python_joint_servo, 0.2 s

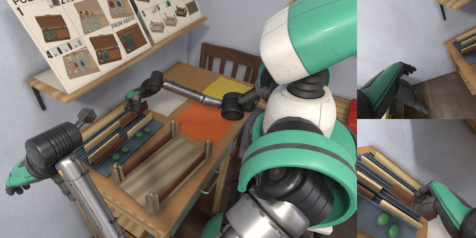R joints 34 17 -18 92 5 -79 29, 612 -216 901, 7 -1 -100, 97 -21 7, 2, tips 18 43 124, 23 61 127, 4 59 126, -12 60 121, -27 63 109. L joints 48 41 -6 108 43 -106 17, 522 322 1111, 0 0 -100, -100 0 0, 96, tips 15 12 123, 21 -106 124, 4 -106 125, -13 -107 122, -28 -104 102. Torso joints 284. Base. Camera 146 525 1585, 25 -72 -65, -94 -33 0
right.servo_j([0.599, 0.298, -0.313, 1.609, 0.090, -1.378, 0.511])
right.gripper.move(0.002)
right.move_thumb(0.018, 0.043, 0.124)
right.move_index(0.023, 0.061, 0.127)
right.move_middle(0.004, 0.059, 0.126)
right.move_ring(-0.012, 0.060, 0.121)
right.move_little(-0.027, 0.063, 0.109)
left.servo_j([0.835, 0.712, -0.099, 1.890, 0.751, -1.846, 0.290])
left.gripper.move(0.096)
left.move_thumb(0.015, 0.012, 0.123)
left.move_index(0.021, -0.106, 0.124)
left.move_middle(0.004, -0.106, 0.125)
left.move_ring(-0.013, -0.107, 0.122)
left.move_little(-0.028, -0.104, 0.102)
torso.move(0.284)
base.move(0.000, 0.000, 0.000)

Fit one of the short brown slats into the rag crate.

right.servo_j([0.546, 0.333, -0.295, 1.709, 0.142, -1.372, 0.465])
right.gripper.move(0.000)
right.move_thumb(0.019, 0.061, 0.115)
right.move_index(0.021, 0.050, 0.124)
right.move_middle(0.004, 0.051, 0.122)
